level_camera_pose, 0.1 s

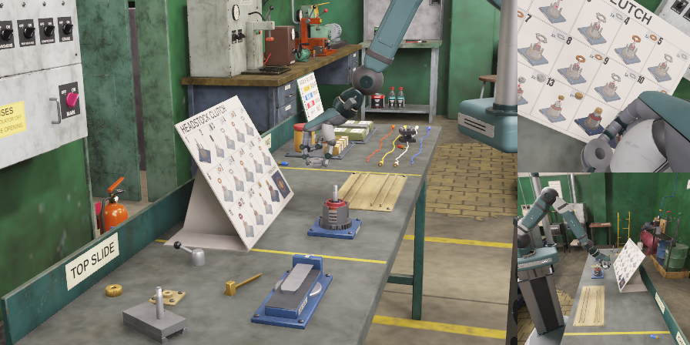R 133 409 1689, -10 98 -18, -88 0 48, 19, tips 15 22 124, 15 67 125, 6 44 66. Base. Camera 543, -1 25 97, 100 2 0
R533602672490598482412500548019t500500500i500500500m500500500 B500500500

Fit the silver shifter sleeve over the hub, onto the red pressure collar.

R537602659493598481408501540004t501507499i501494499
